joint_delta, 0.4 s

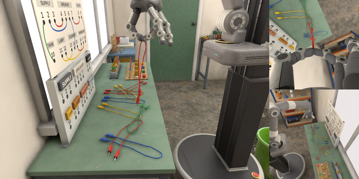R joints 6 14 33 104 -15 61 -131, 546 253 374, 13 23 -96, -77 64 5, 0, tips 0 -12 159, 30 97 175, 0 7 162, -30 97 175. Torso joints 820. Camera 623 925 479, -5 -91 -41, -100 8 -4

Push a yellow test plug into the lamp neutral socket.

Rt500505497i500500500m500492495r500500501
